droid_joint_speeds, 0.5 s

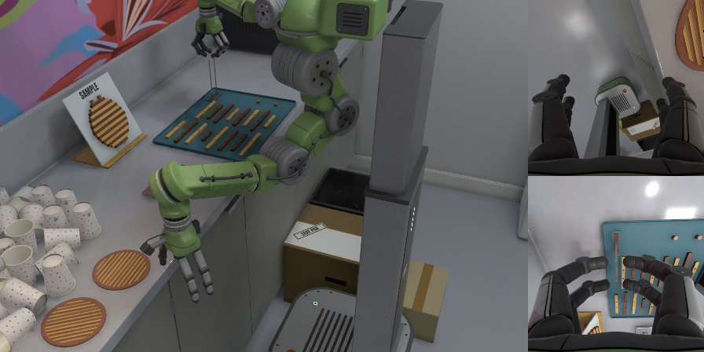R joints 19 53 42 6 135 126 -63, 654 -394 169, 0 -1 -100, -100 0 0, 18, tips 18 -17 131, 18 17 131, -18 17 131, -18 -17 130. L joints 62 -32 83 59 125 141 -147, 251 517 43, 0 0 -100, 87 -50 0, 126, tips 18 74 147, 18 -74 147, -18 -74 147, -18 74 147. Torso joints 763. Base. Camera -308 1288 940, 34 -75 -56, -92 -40 -3

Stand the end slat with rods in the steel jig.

[-0.01, -0.12, -0.16, 0.16, 0.12, -0.20, 0.13, 0.86, 0.000, 0.000, 0.000, 0.000, 0.000, 0.000, 0.000, 0.000, 0.000, 0.000, 0.000, 0.000, 0.00, 0.00, 0.00, 0.00, 0.00, 0.00, 0.00, 0.00, 0.000, 0.000, 0.000, 0.000, 0.000, 0.000, 0.000, 0.000, 0.000, 0.000, 0.000, 0.000, 0.000, 0.000, 0.000, 0.000]
